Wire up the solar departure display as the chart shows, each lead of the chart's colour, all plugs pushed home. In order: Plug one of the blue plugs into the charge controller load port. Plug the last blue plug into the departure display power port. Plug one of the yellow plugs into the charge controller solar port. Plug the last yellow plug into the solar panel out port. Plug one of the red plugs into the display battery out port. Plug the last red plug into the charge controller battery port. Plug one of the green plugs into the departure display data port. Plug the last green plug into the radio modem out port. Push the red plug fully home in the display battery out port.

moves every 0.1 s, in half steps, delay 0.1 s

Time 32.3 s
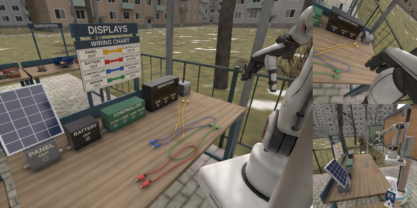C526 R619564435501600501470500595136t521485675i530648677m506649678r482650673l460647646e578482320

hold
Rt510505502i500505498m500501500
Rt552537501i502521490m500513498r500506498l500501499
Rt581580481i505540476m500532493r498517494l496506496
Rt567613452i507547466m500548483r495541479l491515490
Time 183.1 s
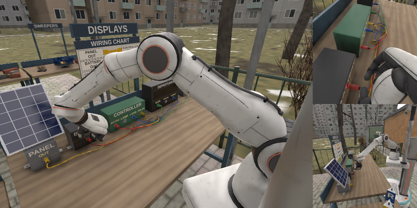C526 R418627418460589520577521560009t523546654i525588656m509562597r486558587l469557578e505519351

R569440425m500499505r500500503l500500502
R571440425m500500503l500500502
R569442425m500500502r500500503l500500502
R565446429r500500503l500500502
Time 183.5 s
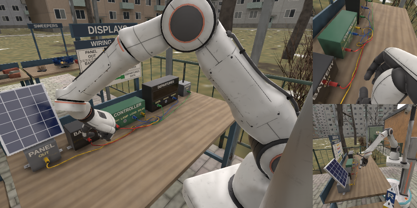C526 R432615402459589520577521561009t524545654i525589656m509562604r486558591l469557581e518501342

R557454439m500500501l501500502
R543464453r500499502
R529476469l501499501
R516488484l500499501
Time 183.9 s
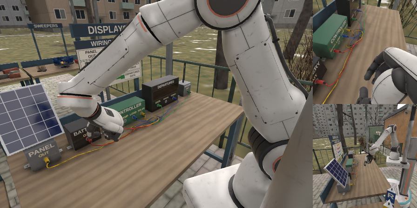C526 R443606390460589520577521560009t524545654i525589656m509561605r486557594l470557583e531491335

Rl500499501
hold
hold
hold
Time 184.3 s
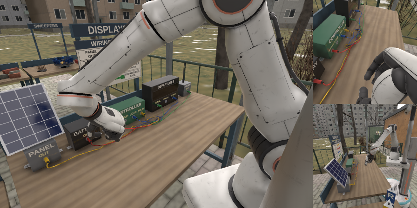C526 R444605389460590520577521560009t524545654i525589656m509561605r486557594l469555584e533490334

hold
R502500500
R502500502
hold
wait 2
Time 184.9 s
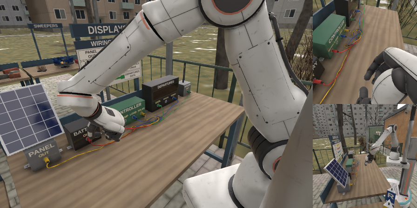C526 R444605389460590519577521560009t524545654i525589656m509561605r486557594l469555584e533490335

R492508510t501496500i500503500
R480518522
R467532541500498500500t500497500
R457542553500496502500
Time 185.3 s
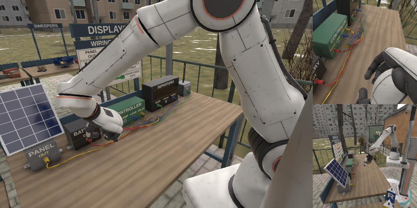C526 R441607392461590519577521560013t525542654i525591656m509561605r486557594l469555584e530492336

R453548559502496502500
R451548559502496502500
R449546557502494502500
R449548561
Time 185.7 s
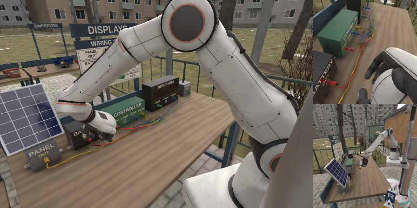C526 R431617404460590519576521562014t524541654i525592656m509561605r486557594l469555584e518501342

R449546559502496504500
R451546557502496504500
R461540543
R473534529502498502500
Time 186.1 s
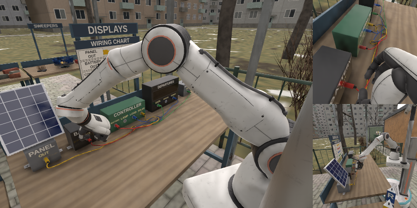C526 R418629418459590518573521565014t524541654i525592656m509561605r486557594l469555584e508514350

R480524514
R486518508
R490516506
R490518506
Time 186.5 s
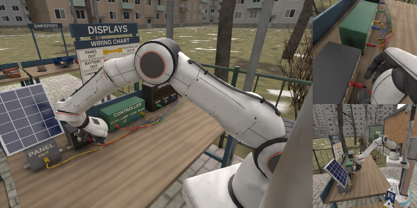C526 R414635422459589518573520565014t524541654i525592656m509561605r486557594l469555584e503522353

R490518506
R492514504
R496506502
R500500500
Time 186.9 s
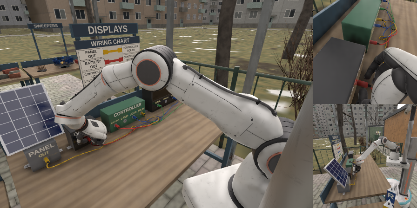C526 R411639423459589518573520565014t524541654i525592656m509561605r486557594l469555584e501526354

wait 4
R502496498
hold
hold
hold
Rt500507500i500495500
hold
Ri500495500
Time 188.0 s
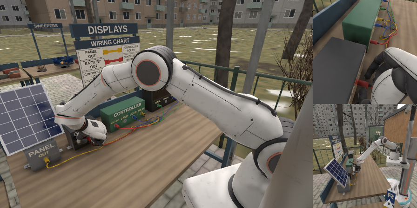C526 R411639423458589518573521565012t524543654i525590656m509561605r486557594l469555584e501527354

Ri501495500
Ri501495500
Rt500502500i501495500
Rt500503500i500495500
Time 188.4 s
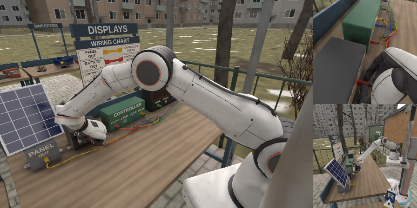C526 R411639423458589518573521565003t524548654i525585657m509561605r486557594l469555584e501527354

Rt500504500i499500500
Rt500499500i500499499
Rt501502498i501495497m500500499r500500498l501500499
Rt501506497i502491496m500500496r500500496l501501496
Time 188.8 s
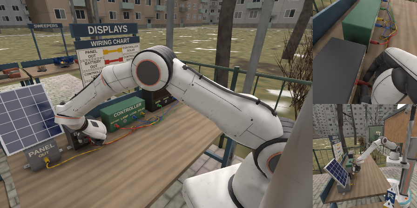C526 R411639423458589518573521565000t524550655i525582657m509561605r486557594l469555584e501527354

Rt501509496i502490495m500500495r500500496
Rm500500495r500500496l501501496
Ri501491496m500500495r500500496l501501497
Rm500500496r500500496l501501497
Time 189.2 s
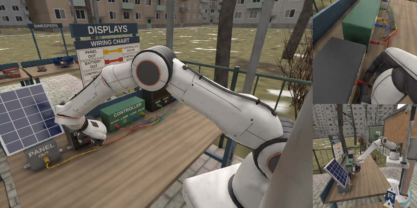C526 R411639423458589518573521565000t525551654i526580656m509562600r486557590l470556580e501527354

Rt501509496m500500496r500501496l500501497
Rm500500496r500501496l500501497
R500496500t502515493i503486492m500501496r499501496l500501497
Rt503523488i505478487r499501497l500501498
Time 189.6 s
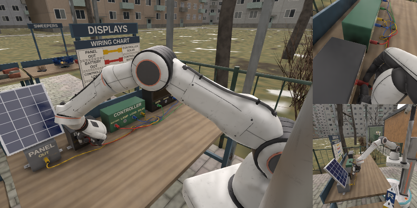C526 R411639423458589518573521565000t525551654i526579656m509562594r486558584l470558576e501527354

R498496502t503524487i505477486m500501497r499502498l500501498
R498496504t503525487m500501498r500502498
R496496506i505476485m500501498r500502498l500500499
R494496506r500502498
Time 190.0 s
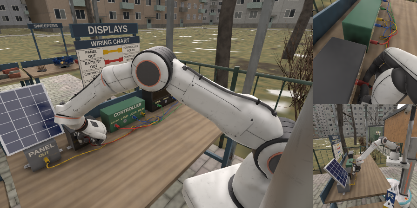C526 R411639423459589518573521565000t524552654i526580656m509563590r486559581l469559573e501527354

R494496506
R492496508
R490494508
R490494510
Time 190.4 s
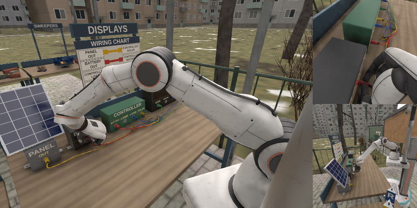C526 R411639423459589518573521565000t523552654i526580657m509564589r486561579l469559572e500528354

hold
R490496508
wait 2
R496496504t503512494i503487493
R502496498500500500500t501500500i500499500
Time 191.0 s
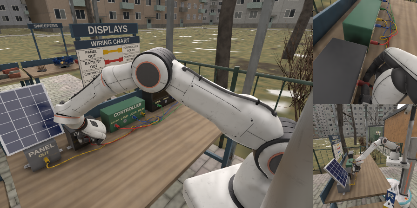C526 R411639423459589518573521565000t522553654i526580657m509564589r486561579l469559572e500528354

R502496498t500499500i500501500
R502496498t499498500i499502500
R510486496t499498500
R518472490t500497500i500502500
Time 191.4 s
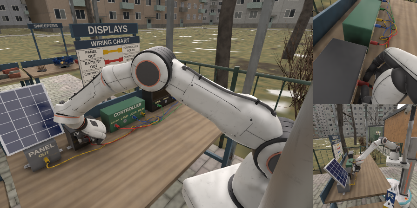C526 R411638423459589518573521565001t522551654i526583657m509564589r486561579l469559572e501527354

R528456483t501492500i499508499m500499506r500498505l501498504
R538446477t501486502i498513499m500499508l500498504
R551440465t501489500i498512499m499500508r500496506l501498508
R565438453t501493500m499500508r500498507
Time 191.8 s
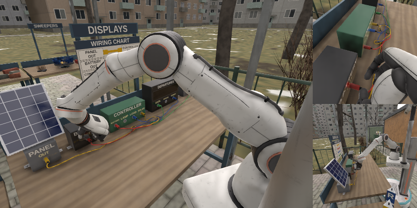C526 R416630420458589518573521565013t523542655i525591656m509563595r486559583l469557576e506518351

R575438443t501498499m500499507r500499506l500500504
R579440439m500499506r500501505l500500502
R581442436r500500503l500500502
R579444439r500500503
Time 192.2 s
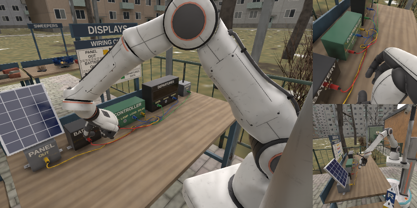C526 R433616407458589519573521565023t524536654i524598656m509562605r486557592l469556582e520500344

R577446441l501499502
R569454447
R549466461
R534478475
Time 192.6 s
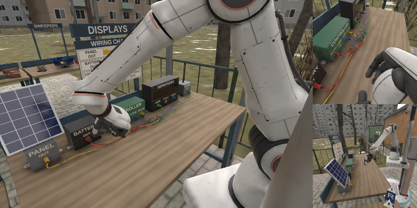C526 R448605395458589519573521565023t524536654i524598656m509562605r486557594l470555584e536489336

R516490488
hold
hold
hold
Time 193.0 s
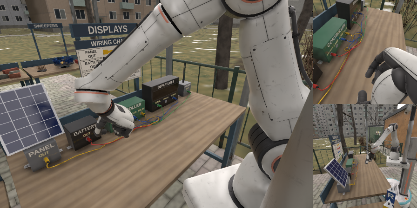C526 R451603392458589518573521565023t524536654i524598656m509562605r486557594l470555584e540486334

hold
R504498500
hold
hold
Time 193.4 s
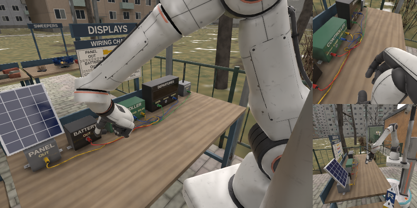C526 R451604393459589518573521565023t524536654i524598656m509562605r486557594l470555584e540486334

hold
hold
hold
hold
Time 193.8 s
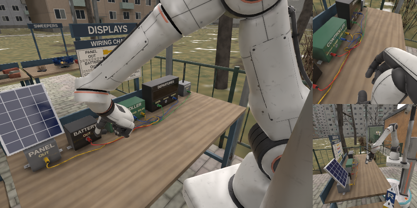C526 R451603393459589518573521565023t524536654i524598656m509562605r486557594l470555584e540486334

done
